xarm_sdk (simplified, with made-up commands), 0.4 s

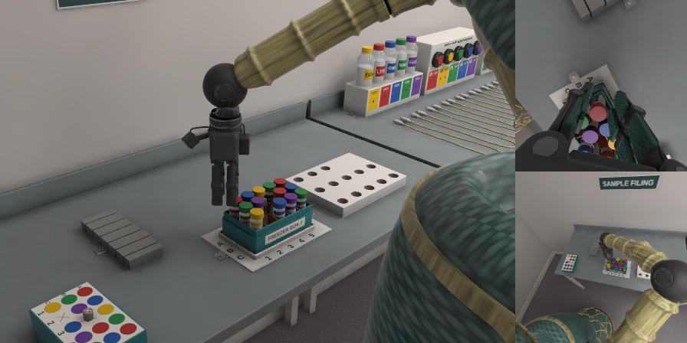R 700 28 114, 0 0 -100, 85 -53 0, 34. Base. Camera -213 491 669, 77 -46 -44, -50 -87 3
arm.set_servo_cartesian([699.8, 27.8, 113.8, -179.7, 0.0, 58.1])
arm.set_gripper_position(261)
base.move(0.0, 0.0, 0.0)

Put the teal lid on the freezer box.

arm.set_servo_cartesian([670.3, 84.0, 141.3, -179.7, -0.1, 65.9])
base.move(0.1, 0.0, 0.0)
